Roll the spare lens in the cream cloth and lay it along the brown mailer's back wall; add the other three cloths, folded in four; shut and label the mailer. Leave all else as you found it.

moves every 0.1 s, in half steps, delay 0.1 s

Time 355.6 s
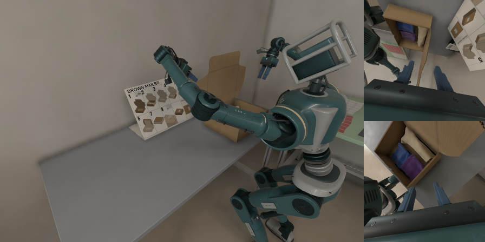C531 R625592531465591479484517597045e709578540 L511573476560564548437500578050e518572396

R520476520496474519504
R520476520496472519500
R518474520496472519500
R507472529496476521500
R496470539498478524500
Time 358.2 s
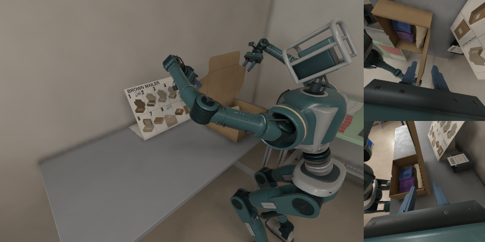C531 R603585552441564451437500577041e694584546 L520585486560564548437500578033e517576395

R472532477 L530530523502500500497
R478524482500502500495 L522524518
R485516487 L515516513500500500500
R491508493 L509508505
L502504502
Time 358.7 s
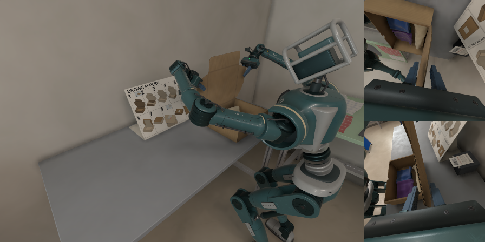C531 R597592547440564452437500578031e694587546 L526592491560564548437500578030e516578396

R500500500
R502500500500498500495 L500500500500500500495
hold
R500500500500500500495 L500500500500500500495
hold
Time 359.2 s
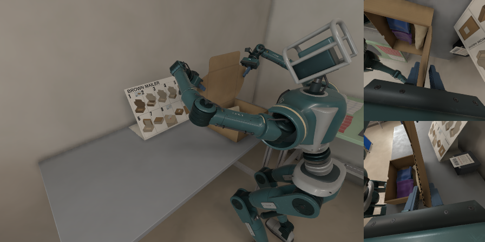C531 R597592547441564451437500577022e693587547 L526592491560564548437500578021e516578396

R500500500500500500495 L500500500500500500495
hold
R500498500500500500495 L500500500500500500495
hold
R500500500500500500497 L500500500500500500497
